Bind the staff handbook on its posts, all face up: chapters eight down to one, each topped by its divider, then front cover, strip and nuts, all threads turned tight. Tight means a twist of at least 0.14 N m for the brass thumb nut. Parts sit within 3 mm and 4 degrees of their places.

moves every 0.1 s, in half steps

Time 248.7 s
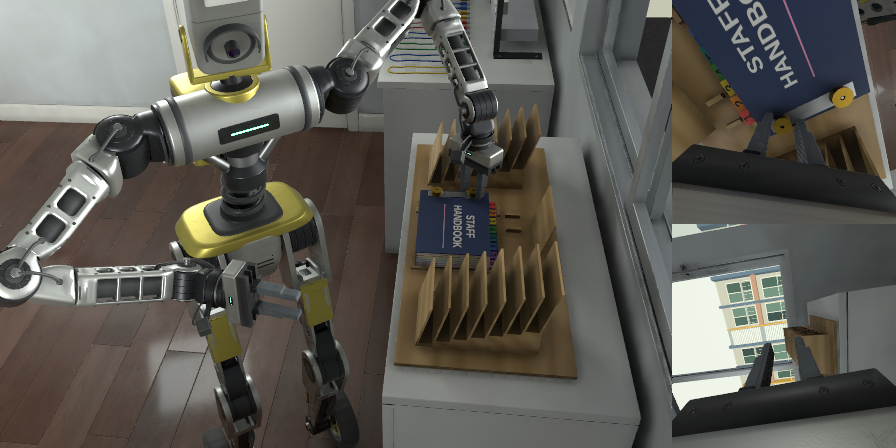C538 R476718471595501469496600492030e363688462 L566739576500600500427500568031e541644630

L500500500500392500500e499504503
L500500500500392500500
L502500499500392500500
L502500499500392500500e499502503
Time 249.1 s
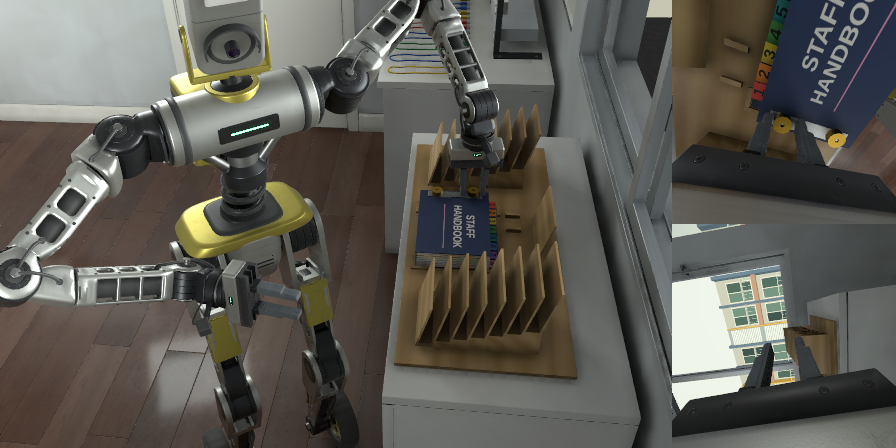C538 R476718471595501469496600492030e363688462 L566739576500600500400500492031e541644630

L500500500499394498500
L498500501499394498500
L500500500500392500500
L500500500500392500500e499504503
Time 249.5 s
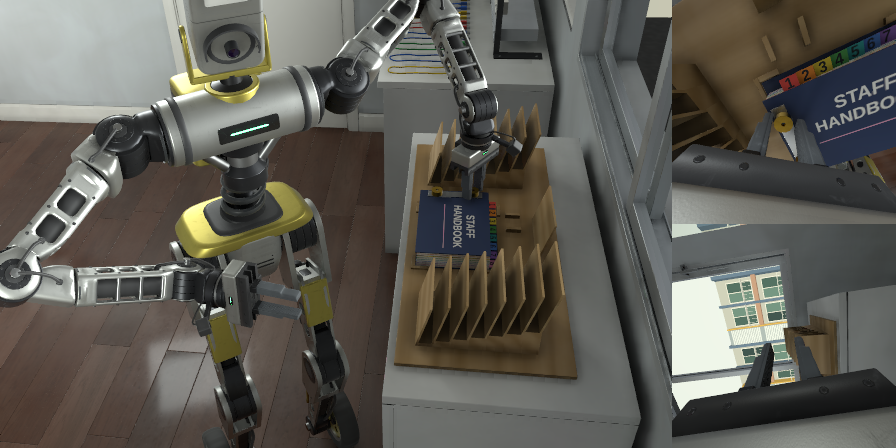C538 R476718471595501469496600492030e363688462 L566739576500600500438500422031e540644630

L500500500500392500500
L500500500500394500500
L500500500500394500500e500502500
L499500498500392500500
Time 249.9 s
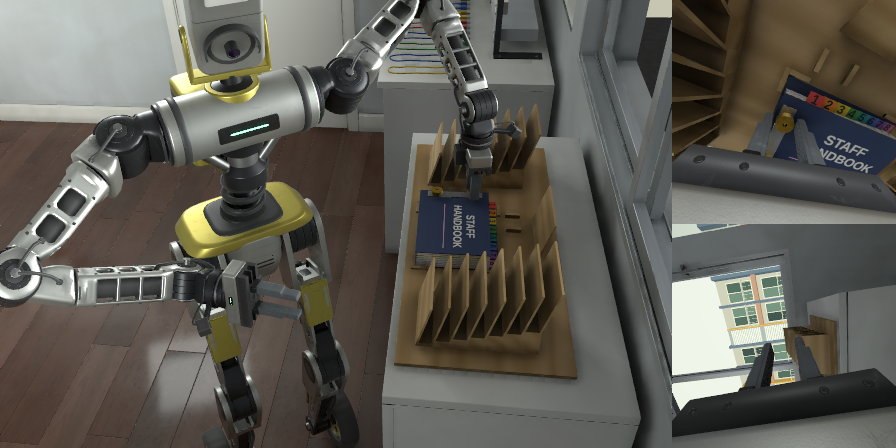C538 R476718471595501469496600492030e363688462 L566739576500600500514500401031e540644630

L500500500500392500500
L500500500500392500500e499500503
L500500500500392500500
L500500500500394500500
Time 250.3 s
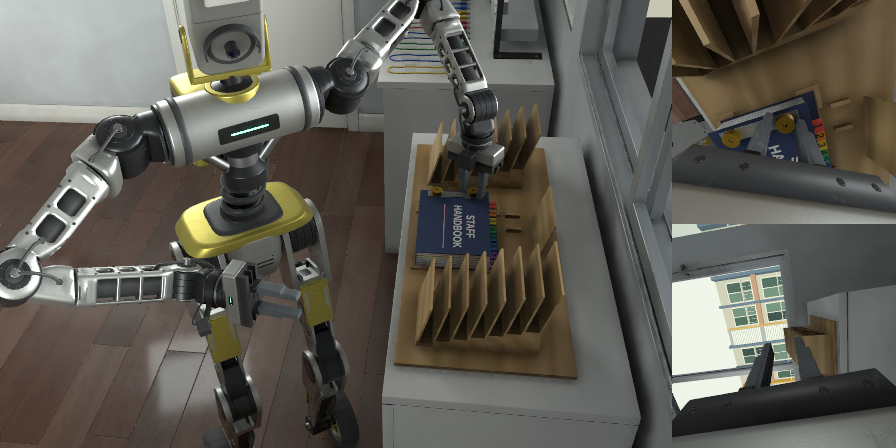C538 R476718471595501469496600492030e363688462 L566739576500600500583500444031e540644630

L500500500500394500500e499504503
L500500500500400500500
L500500500500438500500
L500500500500478500500
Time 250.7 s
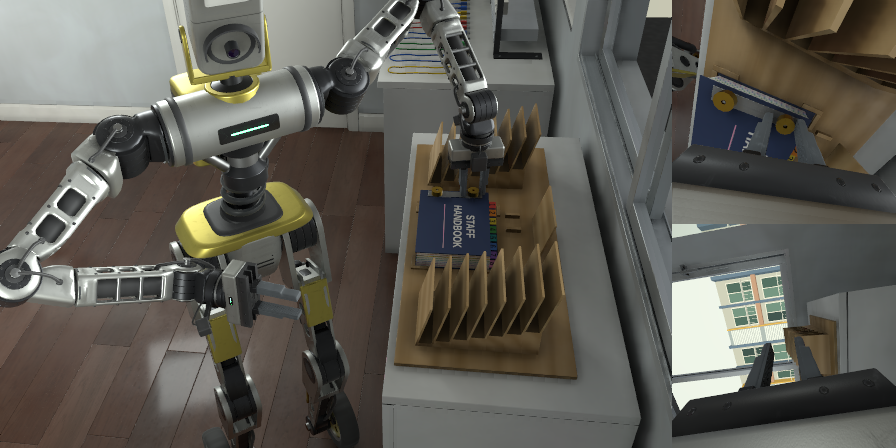C538 R476718471595501469496600492030e363688462 L566739576500600500600500507031e540645630

hold
hold
L500500500500502500469
hold
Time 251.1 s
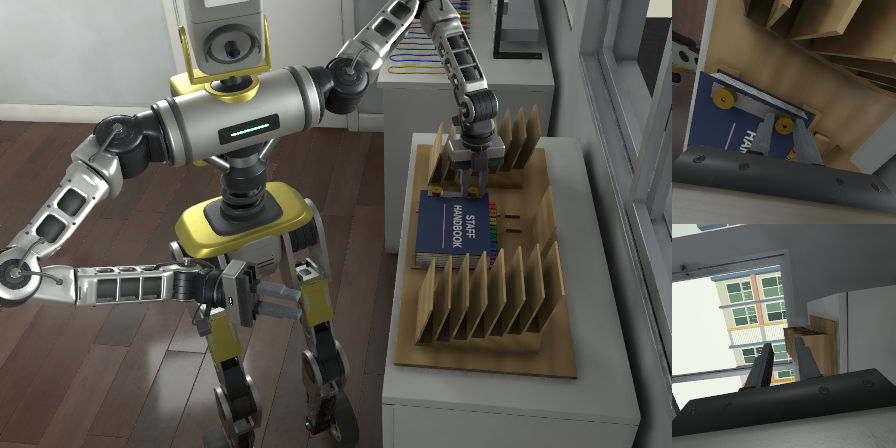C538 R476718471595501469496600492030e363688462 L567739576501600500600499509024e540645630

hold
hold
L497500499501508502500
L497500499501546502500
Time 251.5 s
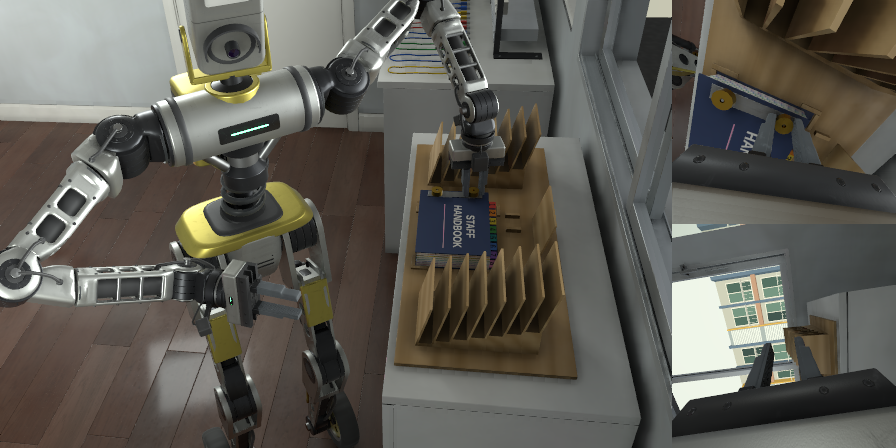C538 R476718471595501469496600492030e363688462 L567739576500600500600500502024e540645630

L496500500500586500500
L496500500498604501500e495502504
L496500500501608502500
L496500500501610502500
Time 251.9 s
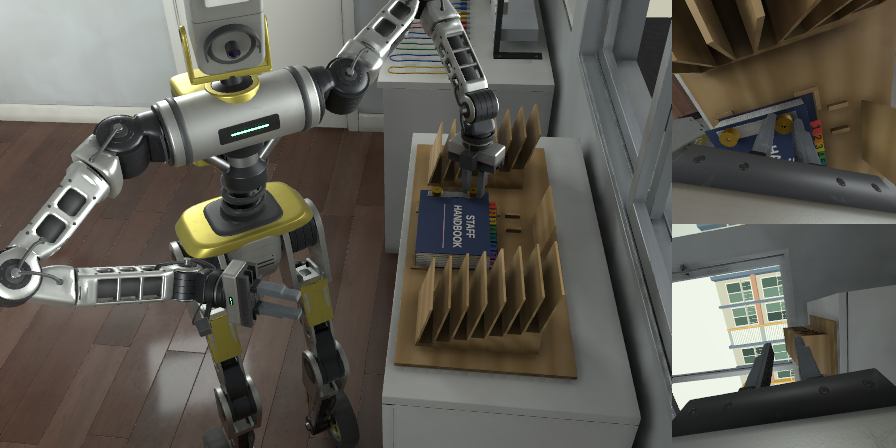C538 R476718471595501469496600492030e363688462 L567739576501600500572500431024e540645630

L496500500501610502500e502502499
L496500500500608500500
L496500500501608502500
L496500500501610502500e500500500
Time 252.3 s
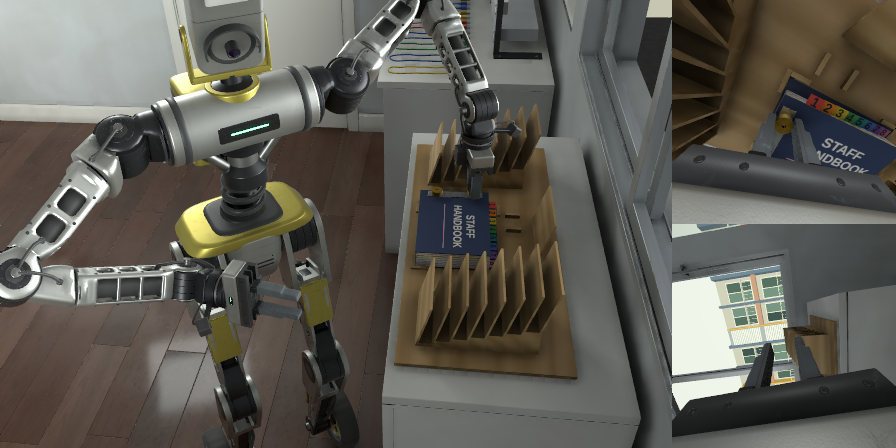C538 R476718471595501469496600492030e363688462 L567739575500600500499500400024e541644630

L496500500501610502500
L496500500500608500500
L496500500500608500500e497498503
L496500500501610502500
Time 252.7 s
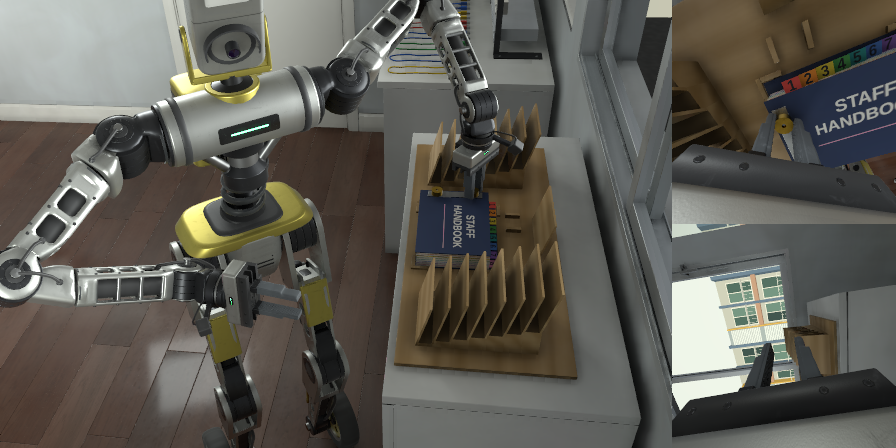C538 R476718471595501469496600492030e363688462 L567739575501600500426500433024e540644630

L496500500501610502500
L496500500501608502500e501502502
L496500502501608502500
L496500502500610500500
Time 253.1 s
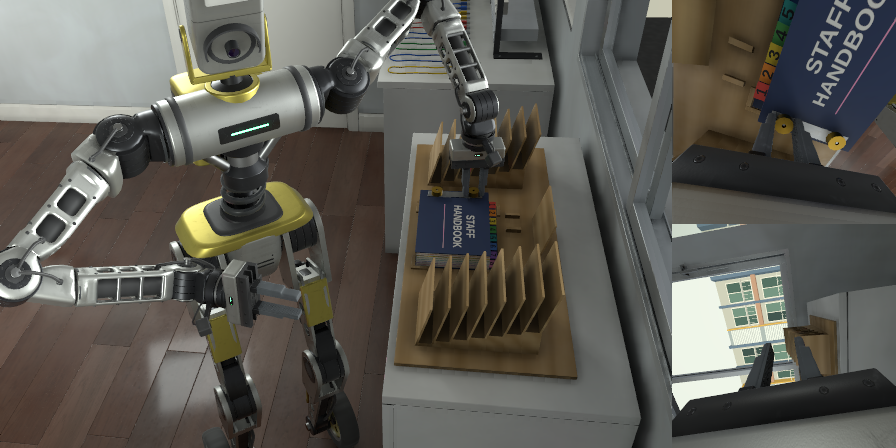C538 R476718471595501469496600492030e363688462 L567739575500600500400500499024e541644630

L496500502500610500500e498500501
L496500500501608502500
L496500500501608502500
L496498502500610500500e499502498
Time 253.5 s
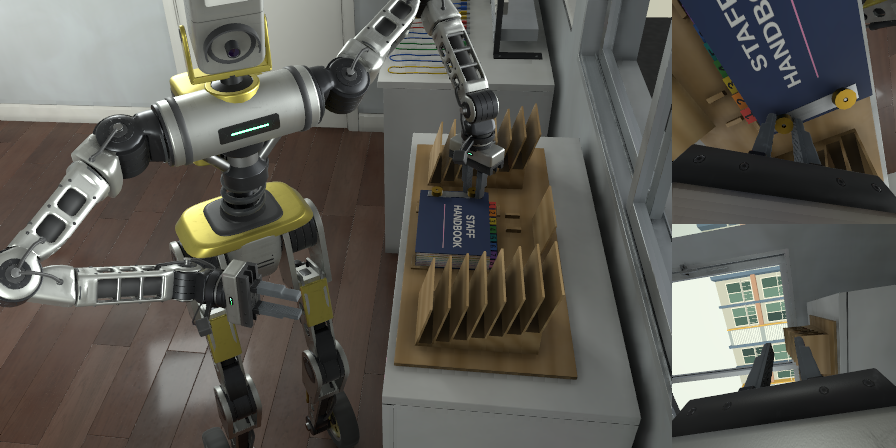C538 R476718471595501469496600492030e363688462 L567739575500600500439500579024e541644630

L496498502500610500500
L496498502500608500500
L496498500502608499500e500502500
L496498500502610499500
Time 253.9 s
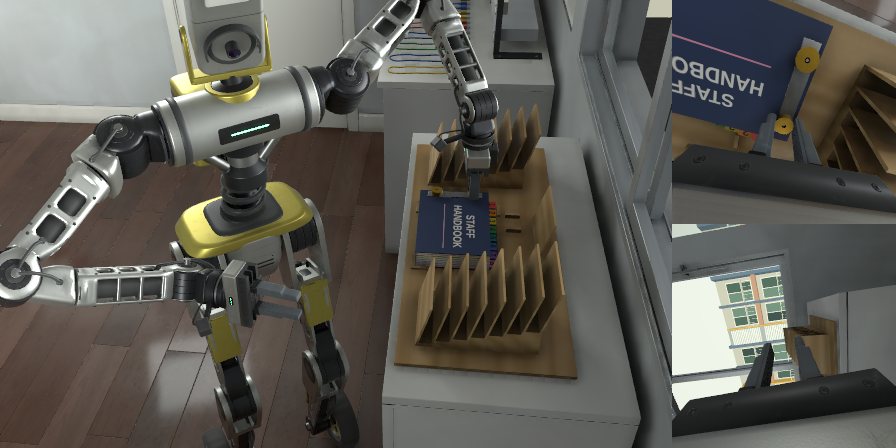C538 R476718471595501469496600492030e363688462 L567739575501600500517500599023e540644630

L497498499501610502500
L500498500501608502500
L499498498500600500500e499502503
L499498498500562500500
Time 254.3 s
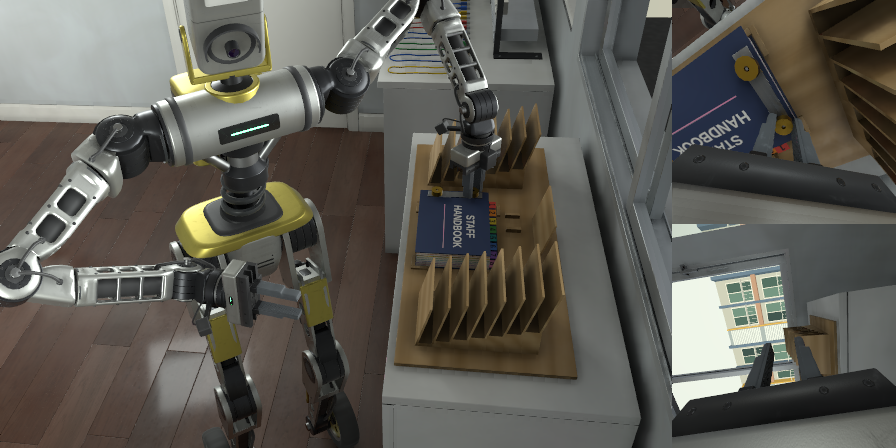C538 R476718471595501469496600492030e363688462 L566739576500600500580500560022e540644630

L499498498500522500510
L499498498500504500509
hold
hold
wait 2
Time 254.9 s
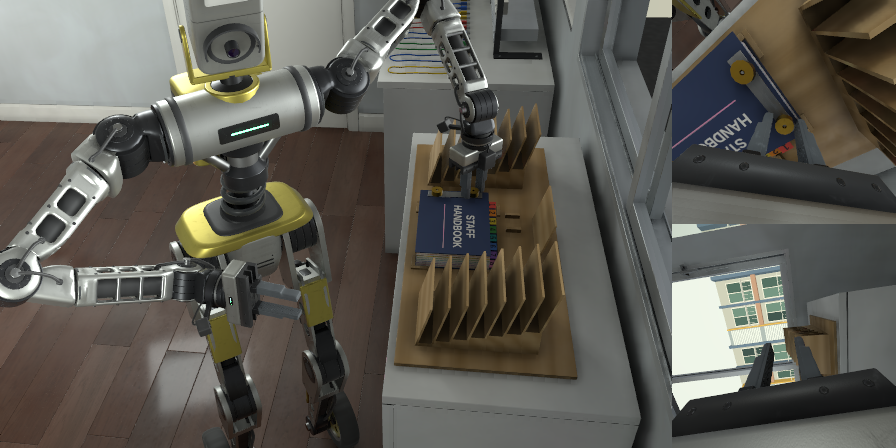C538 R476718471595501469496600492030e363688462 L566739576500600500583500556031e541644630

L500500500500454500500
L500500500500408500500
L500500500500394500500e500504500
L500500500500392500500
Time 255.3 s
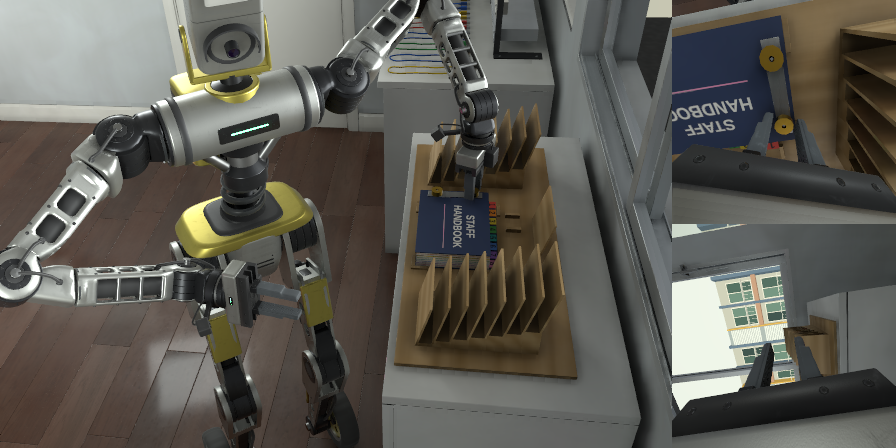C538 R476718471595501469496600492030e363688462 L566739576500600500541500591031e541644630

L500500500500392500500
L500500500500394500500e500502500
L500500500500394500500
L500500500500392500500
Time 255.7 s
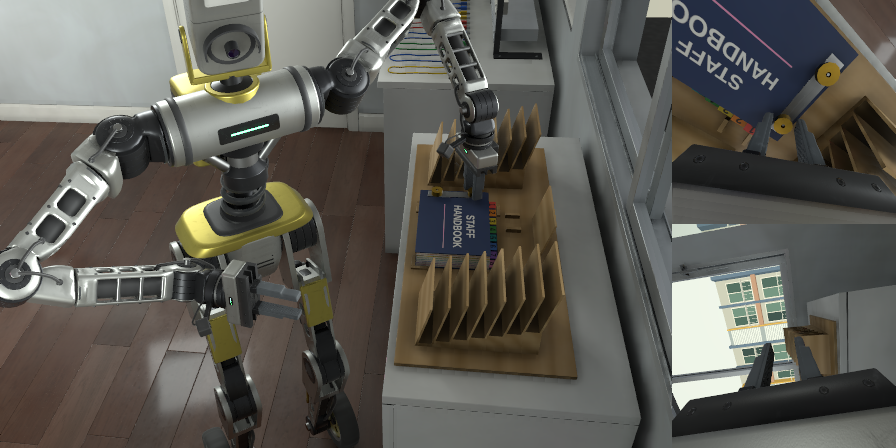C538 R476718471595501469496600492030e363688462 L566739576500600500471500596031e541644630

L500500500500392500500e499502503
L500500500500392500500
L500500500500392500500
L499500498500394500500e499502503
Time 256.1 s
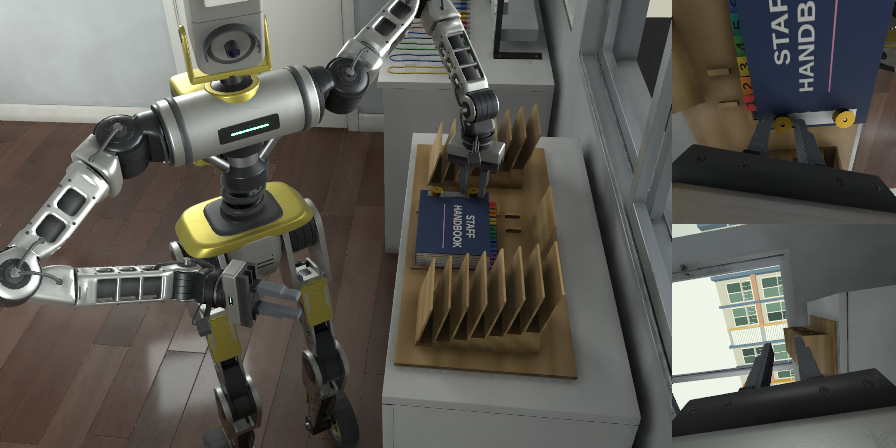C538 R476718471595501469496600492030e363688462 L566739576500600500406500534031e541644630

L499500498500394500500
L500500500500392500500
L500500500500392500500e500504500
L500500500500392500500
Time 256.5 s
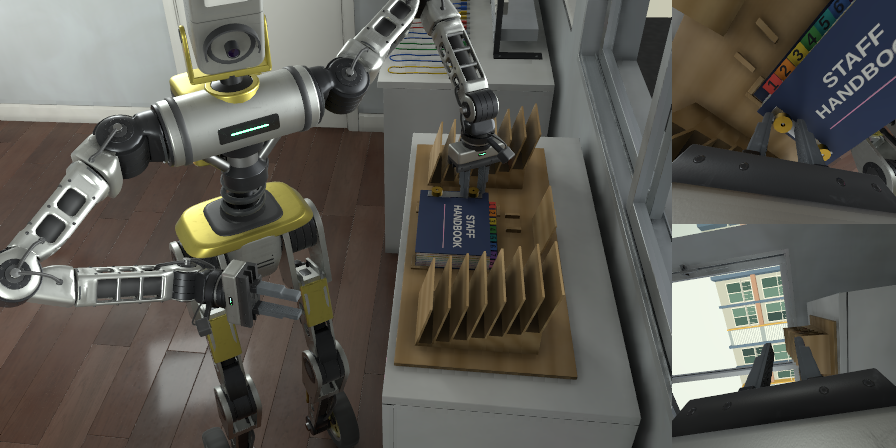C538 R476718471595501469496600492030e363688462 L566739575500600500407500463031e540644630

L500500500500394500500
L500500500500394500500e500502500
L500500500500392500500
L500500500500392500500
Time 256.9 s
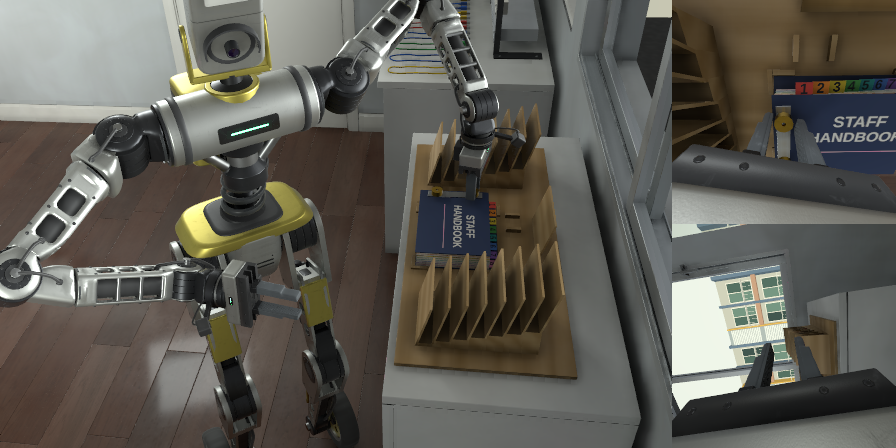C538 R476718471595501469496600492030e363688462 L566739575500600499473499404031e540644630

L500500500502392499500e500502500
L500500500502392499500
L500500500500394500500
L500500500500394500500e499502503
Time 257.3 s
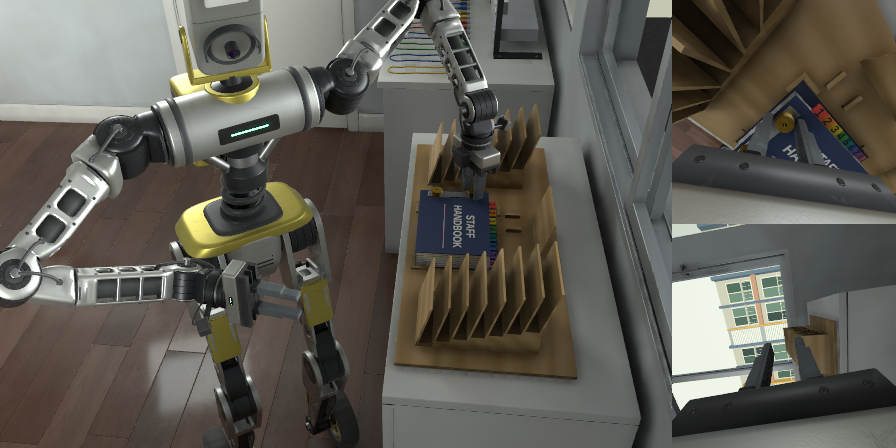C538 R476718471595501469496600492030e363688462 L566739576500600500552500415031e540644630

L500500500500392500500
L500500500500392500500
L500500500500392500500e501502502
L500500500500400500500
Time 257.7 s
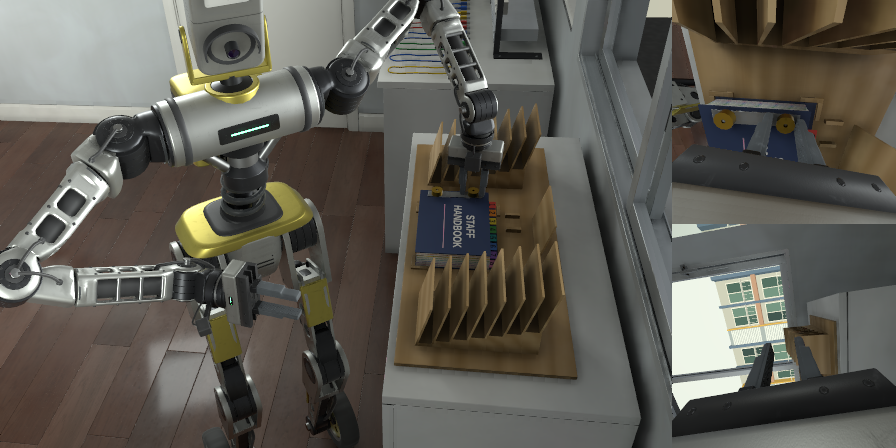C538 R476718471595501469496600492030e363688462 L566739576500600500596500471031e540645630

L500500500500438500500
hold
hold
hold
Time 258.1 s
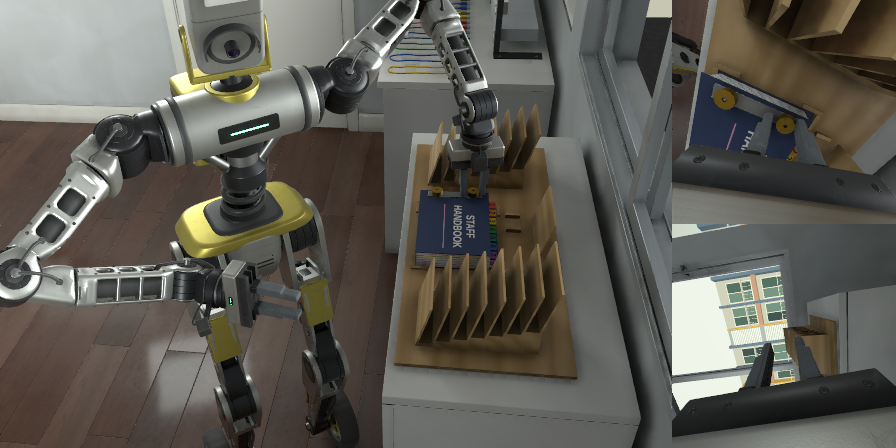C538 R476718471595501469496600492030e363688462 L566739575500600500600500508031e540645630

L500500500500500500469
hold
hold
hold
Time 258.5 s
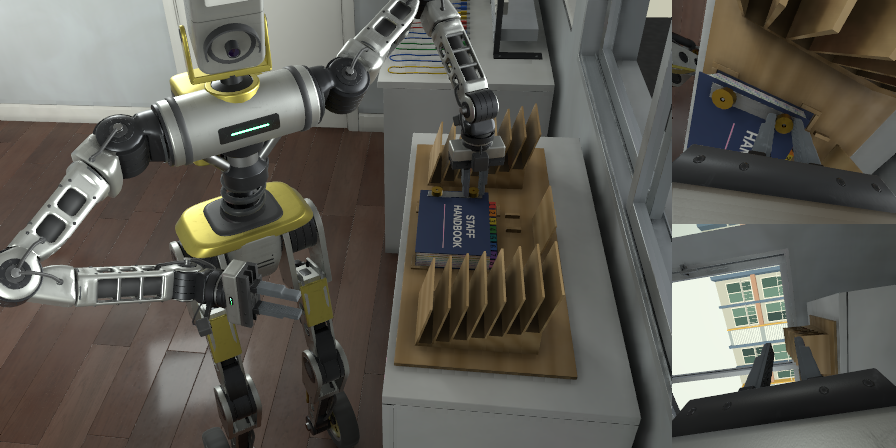C538 R476718471595501469496600492030e363688462 L567739576501600500600499508024e540645630

L497500499500526500500
L497500499501568502500
L496500500501598502500e500502500
L496500500500608500500
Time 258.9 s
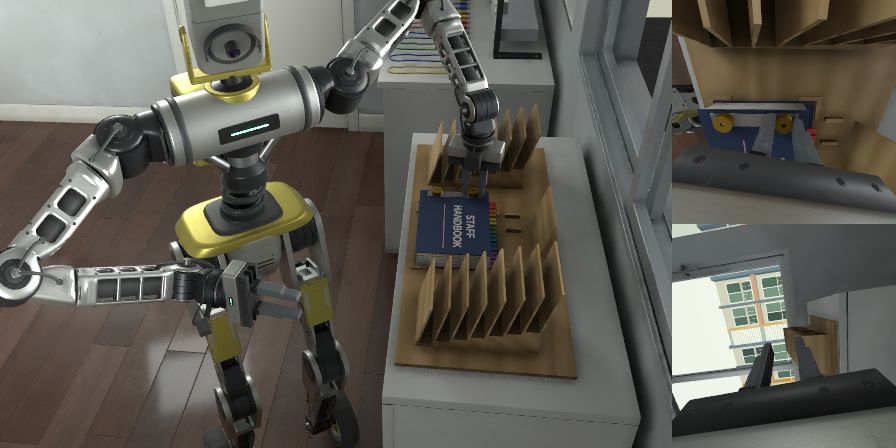C538 R476718471595501469496600492030e363688462 L567739576501600500590500456024e540644630

L496500500498610501500
L496500500501610502500e502504499
L496500500501608502500
L496500500500608500500
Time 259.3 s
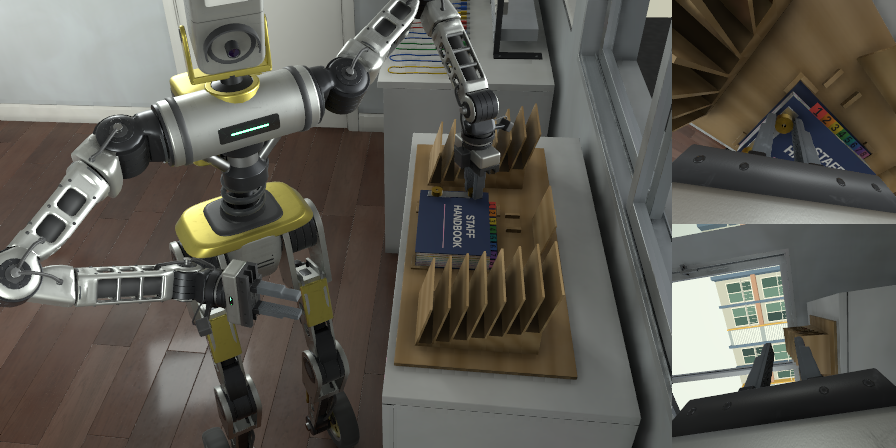C538 R476718471595501469496600492030e363688462 L567739575500600500529500404024e540645630

L496500500500610500500
L496500500501610502500e499502503
L496500500501608502500
L496500500501608502500
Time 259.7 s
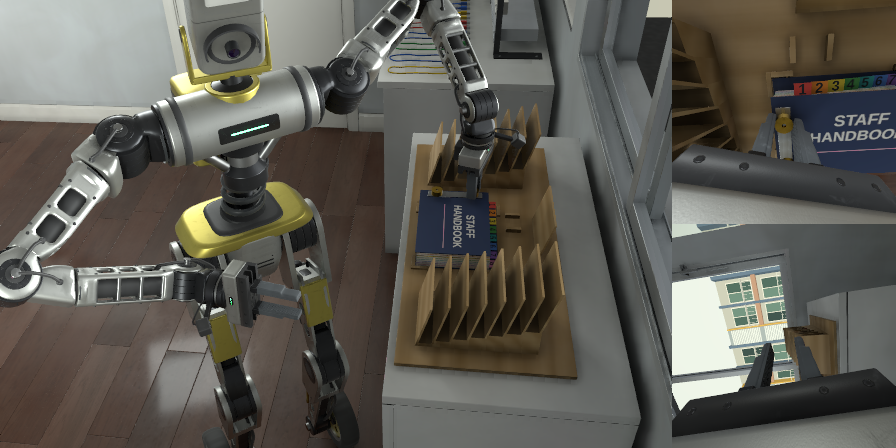C538 R476718471595501469496600492030e363688462 L567739575501600500449500414024e540644630

L496500500501610502500e500500500
L496500500501610502500
L496500502501610502500
L496500502500608500500e500502500
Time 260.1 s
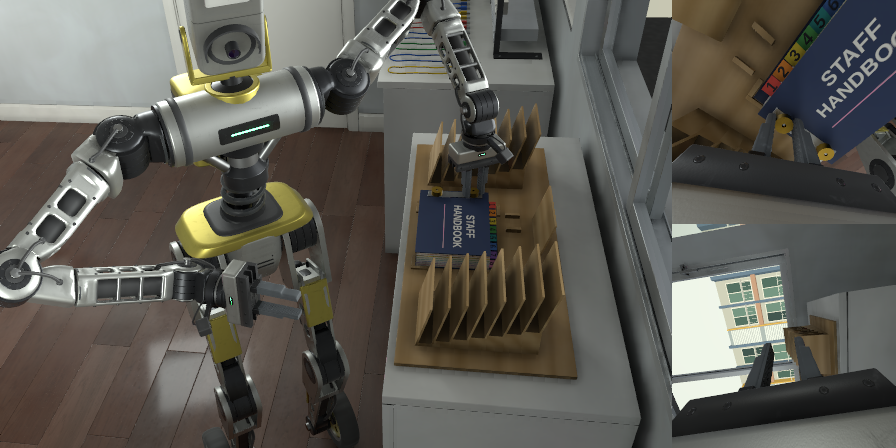C538 R476718471595501469496600492030e363688462 L567739575500600500402500479024e541644630

L496500502500608500500
L496500502501610502500
L496500502501610502500e500502500
L496500502500608500500
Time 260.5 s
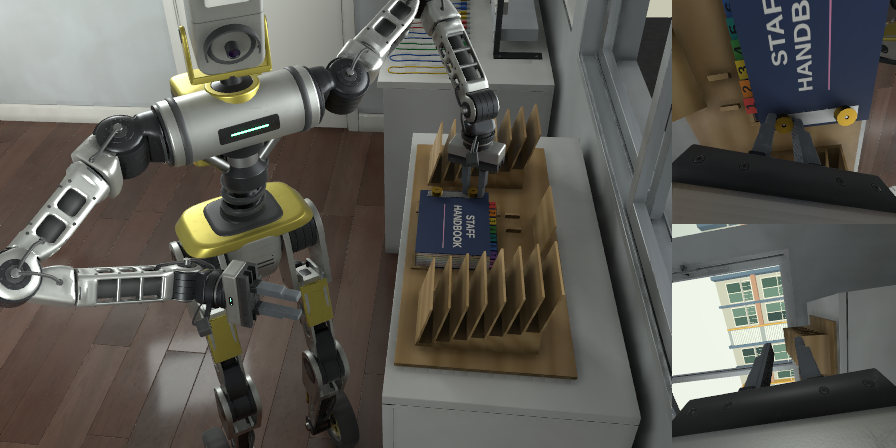C538 R476718471595501469496600492030e363688462 L567739575500600500418500557024e540644630

L496500502500608500500
L496500502502610499500
L496500502502610499500e499500503
L496500502501608502500
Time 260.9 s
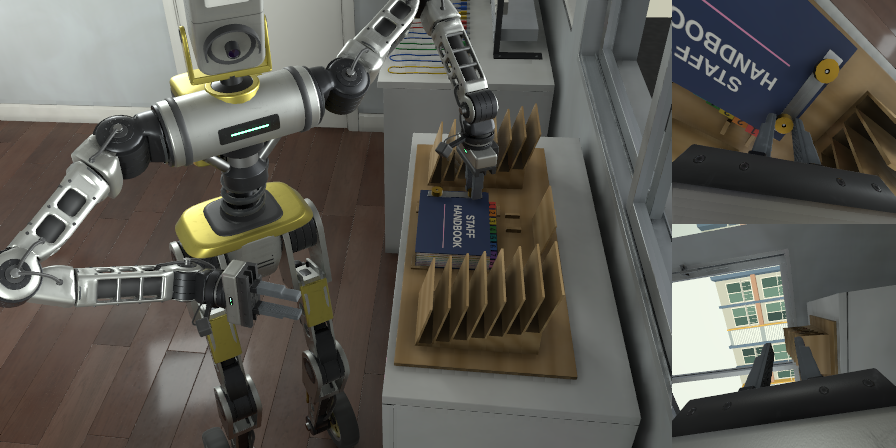C538 R476718471595501469496600492030e363688462 L567739575501600500486500599024e540644630

L496500502501608502500
L498500501501610502500e502500499
L498500501501610502500
L497500499500608500500
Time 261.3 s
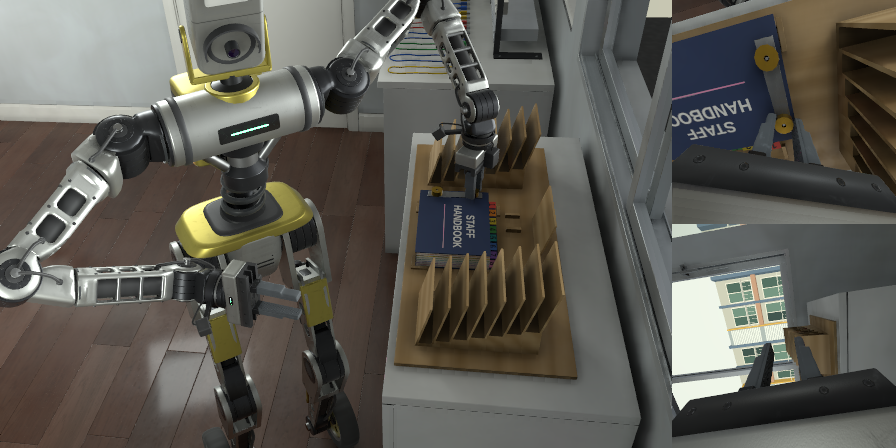C538 R476718471595501469496600492030e363688462 L567739575500600500555500583024e541644630

L496500500500582500500e500504500
L496500500500540500500
L497500499500510500510
L497500499500500500507
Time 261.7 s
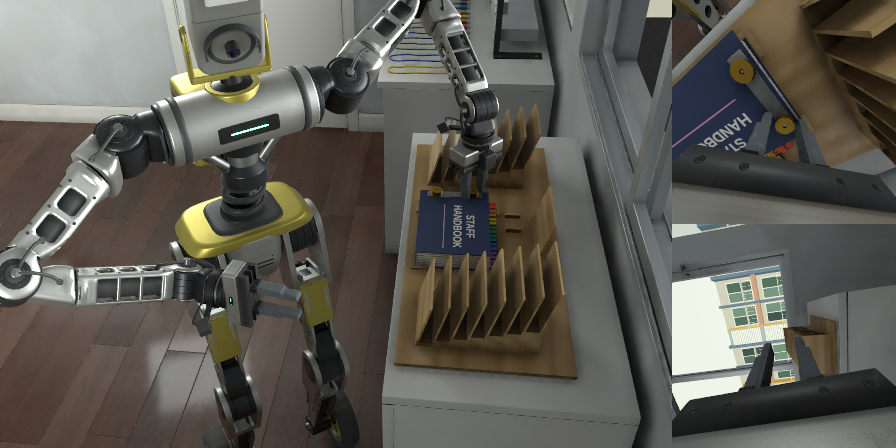C538 R476718471595501469496600492030e363688462 L566739575500600500582500557034e541644630

L498498501
hold
hold
hold
L502500499500454500500
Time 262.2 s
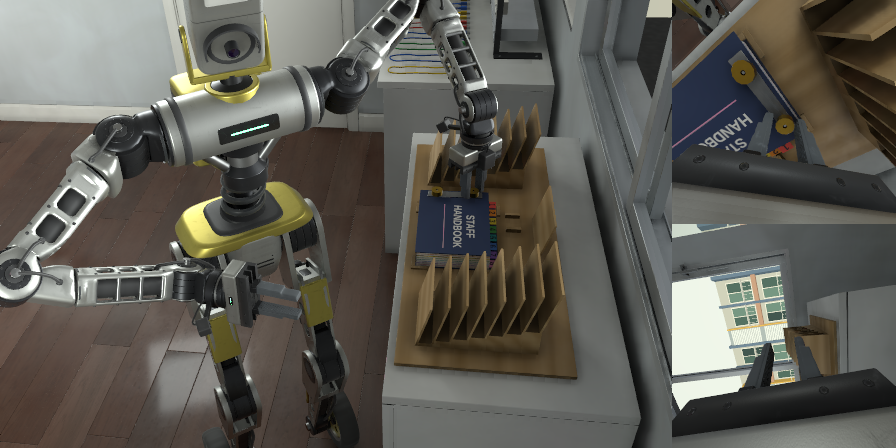C538 R476718471595501469496600492030e363688462 L566739576500600500582500557031e540644630

L500500500500410500500
L500500500500394500500e500502500
L500500500500392500500
L500500500500392500500
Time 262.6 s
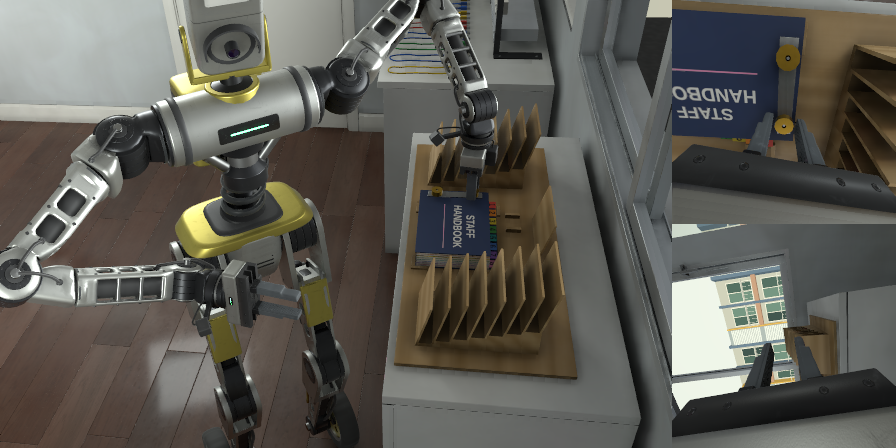C538 R476718471595501469496600492030e363688462 L566739576500600500521500598031e540644630

L500500500500394500500e499502503
L500500500500394500500
L500500500500392500500
L500500500500392500500
